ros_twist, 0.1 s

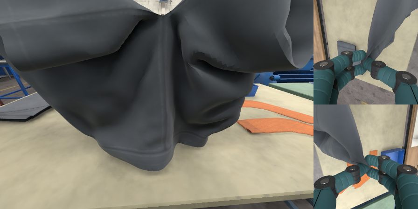R 428 -227 471, 43 1 -90, 90 1 43, 0, tips 0 -4 141, 12 7 144, -12 8 145. L 426 250 464, 42 1 -91, -91 0 -42, 0, tips 0 4 142, 12 -8 145, -12 -5 144. Base. Head -4 27. Camera 199 -6 271, 89 -6 -45, -7 -100 0

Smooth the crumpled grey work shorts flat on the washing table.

right_twist: {linear: {x: 0.072, y: -0.002, z: -0.087}, angular: {x: -0.02, y: -0.08, z: -0.01}}
right_gripper: {position: 0.000}
right_thumb: {thumb_x: 0.000, thumb_y: 0.000, thumb_z: 0.000}
right_index: {index_x: 0.000, index_y: 0.000, index_z: 0.000}
right_middle: {middle_x: 0.000, middle_y: 0.000, middle_z: 0.000}
left_twist: {linear: {x: 0.078, y: -0.005, z: -0.081}, angular: {x: 0.01, y: -0.08, z: 0.00}}
left_gripper: {position: 0.000}
left_thumb: {thumb_x: 0.000, thumb_y: 0.000, thumb_z: 0.000}
left_index: {index_x: 0.000, index_y: 0.000, index_z: 0.000}
left_middle: {middle_x: 0.000, middle_y: 0.000, middle_z: 0.000}
cmd_vel: {linear: {x: 0.000, y: 0.000}, angular: {z: 0.00}}
head: {pan: 0.00, tilt: 0.00}
